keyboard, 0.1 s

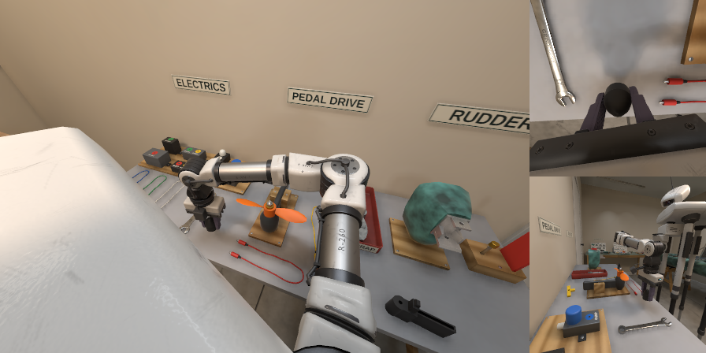R -180 542 394, 1 100 0, 98 -1 -19, 38. Base. Camera 600, 0 64 77, 100 0 0

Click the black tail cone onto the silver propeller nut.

> d9 r21 x38
